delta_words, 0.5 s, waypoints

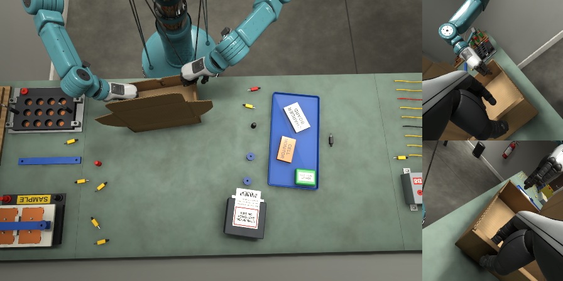R -274 962 383, 0 100 -2, 100 0 9, 1, tips 15 32 124, 19 50 124, 6 45 62. L -49 876 415, 0 100 0, 99 0 15, 21, tips 16 -22 124, 15 -72 125, 7 -44 74. Base. Camera 1007, 0 97 24, 100 0 0

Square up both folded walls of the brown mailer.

R left 1 down 20 away 2 tipaway 1 close 1t501516495i500492496m500499502 L down 1 near 2 tipaway 0 close 1t500500500i500501500m500500500 B500500500
